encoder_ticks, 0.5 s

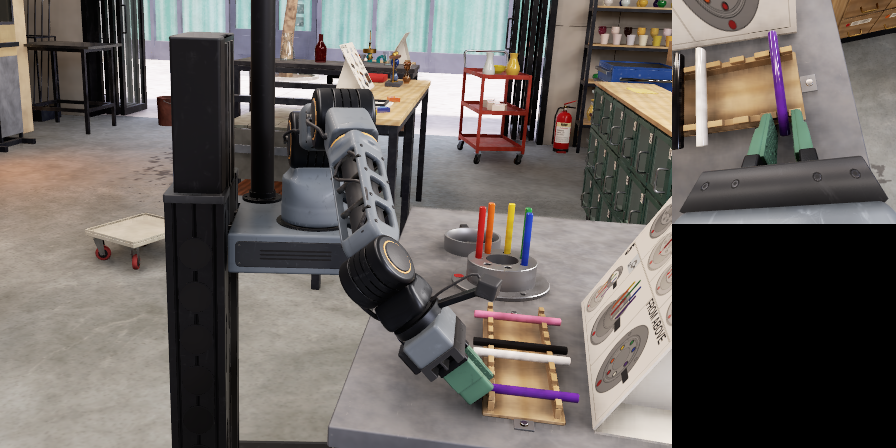R joints 83 68 54 53 56 79, 266 -632 880, 68 -14 -72, -20 -98 0, 21. Torso joints 507. Base. Camera 60 -1481 1330, 3 96 -28, 100 -2 3
2989,2816,2657,2653,2680,2944,21,507,0,0,2048

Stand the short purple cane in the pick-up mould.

2989,2814,2662,2656,2675,2944,1,507,0,0,2048
